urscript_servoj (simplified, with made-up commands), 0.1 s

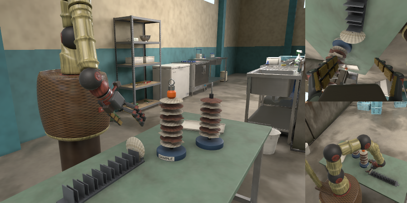R joints 37 8 77 72 53 51 8, 459 -108 171, 22 60 -77, -97 6 -23, 120. Torso joints 371. Base. Camera 986 -879 490, -46 85 -24, 88 47 -2
servoj([0.6435, 0.1383, 1.3495, 1.2542, 0.9175, 0.8820, 0.1329])
rq_move(23)
set_torso([0.371])
set_base([0.000, 0.000, 0.0000])

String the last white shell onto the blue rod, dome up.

servoj([0.6969, 0.2189, 1.3526, 1.1826, 0.9670, 0.9128, 0.0949])
set_base([0.000, 0.000, -0.0003])
